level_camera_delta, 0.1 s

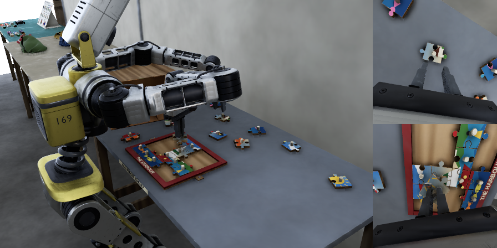R -50 606 1159, 1 100 0, -62 0 -78, 10. L 118 615 1404, 16 97 18, 74 0 -68, 34. Base. Camera 1486, -2 44 90, 100 4 0

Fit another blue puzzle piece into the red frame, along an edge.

R461505543500459501490 L514514523501486499500
